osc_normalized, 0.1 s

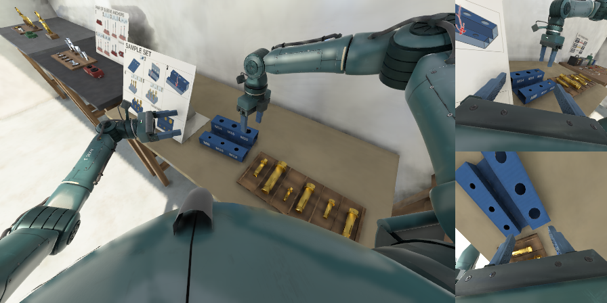R 538 -164 115, -5 -1 -100, 55 -83 -2, 68. L 572 105 130, 15 -99 -6, -99 -15 0, 98. Base. Head -9 52. Camera 104 -11 523, 61 -9 -78, -15 -99 0

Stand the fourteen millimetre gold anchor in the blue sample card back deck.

[-0.092, -0.072, 0.021, -0.008, 0.019, -0.113, -0.17, 0.000, 0.000, 0.000, 0.000, 0.000, 0.000, -0.78, 0.000, 0.000, 0.000, 0.000, 0.000]
